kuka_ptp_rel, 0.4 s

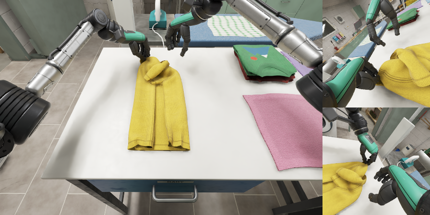R joints 88 21 -64 57 82 -68 -10, 670 -57 986, -8 7 -99, 74 67 -1, 45, tips 15 17 125, 21 77 125, 4 78 125, -13 78 122, -28 79 109. L joints 74 15 -42 48 75 -62 -36, 706 71 927, 7 -21 -98, -64 74 -20, 0, tips 17 -49 121, 18 -60 126, 3 -52 124, -12 -51 122, -27 -52 110. Torso joints 235. Base. Head 0 42. Camera 141 0 1282, 65 0 -76, 0 -100 0

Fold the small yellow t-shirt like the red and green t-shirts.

R: PTP_REL {A1 -0.26, A2 -2.84, A3 -0.01, A4 -2.03, A5 0.32, A6 -0.02, A7 -3.49}
R: GRIP(43.4)
R: SET_thumb({thumb_x -0.1, thumb_y 1.4, thumb_z 0.0})
R: SET_middle({middle_x 0.0, middle_y -1.2, middle_z 0.0})
R: SET_ring({ring_x 0.0, ring_y -1.2, ring_z 0.0})
L: PTP_REL {A1 -1.71, A2 -0.12, A3 4.25, A4 -1.91, A5 6.31, A6 -0.39, A7 -12.52}
